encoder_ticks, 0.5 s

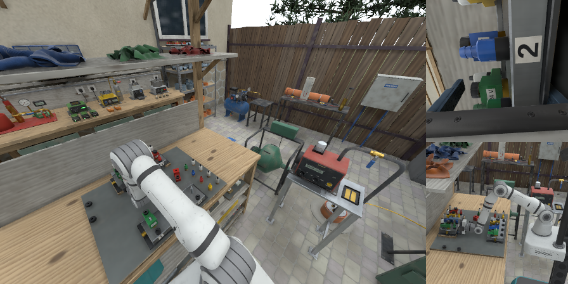R joints -16 58 106 7 -75 88, 759 174 90, 99 17 2, 2 1 -100, 109. Torso joints 540. Base. Camera -6 98 728, 65 -49 -58, -60 -80 0
1866,2706,3254,2124,1195,3053,109,540,0,0,2048

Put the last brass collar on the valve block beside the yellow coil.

1845,2700,3270,2190,1190,3036,110,540,0,0,2048
